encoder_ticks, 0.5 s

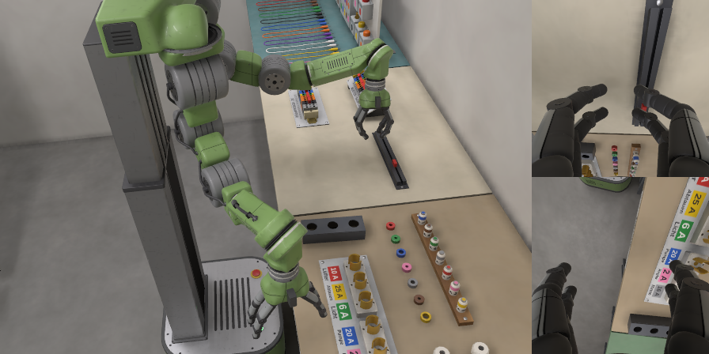R joints 69 -21 75 61 114 155 33, 221 -561 142, 0 0 -100, 98 22 0, 126, tips 18 -74 147, 18 74 147, -18 74 147, -18 -74 147. L joints -5 11 47 47 142 133 -42, 572 106 98, -3 -18 -98, 100 -1 -2, 35, tips 19 25 146, 18 -26 147, -18 -25 146, -18 25 147. Torso joints 757. Base. Camera 190 -1174 1057, 2 76 -65, 99 -8 -7
2835,1811,2902,2743,3348,3808,2418,126,18,-74,147,18,74,147,-18,74,147,-18,-74,147,1990,2174,2588,2580,3662,3566,1570,35,19,25,146,18,-26,147,-18,-25,146,-18,25,147,757,0,0,2048

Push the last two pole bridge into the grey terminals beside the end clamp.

2836,1809,2904,2744,3348,3809,2417,126,18,-74,147,18,74,147,-18,74,147,-18,-74,147,1890,2426,2345,2470,3792,3352,1775,34,19,25,146,18,-26,146,-18,-25,146,-18,25,146,757,0,0,2048
